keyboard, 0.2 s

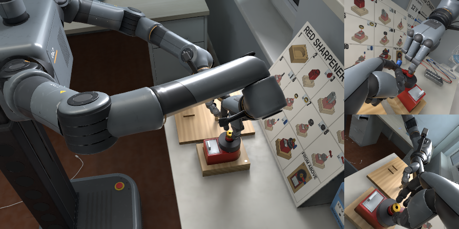R 108 690 614, 0 100 -1, -27 1 96, 9, tips 17 28 124, 25 64 125, 6 44 68, -13 41 60. L 61 721 676, -28 47 -84, -95 0 32, 0, tips 35 -77 94, 30 -111 121, 6 -40 65, -13 -37 60. Base. Camera 1690, -5 71 70, 100 7 0

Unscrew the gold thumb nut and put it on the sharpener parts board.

R> s2 e22 middle 0 1 3 ring 0 0 2
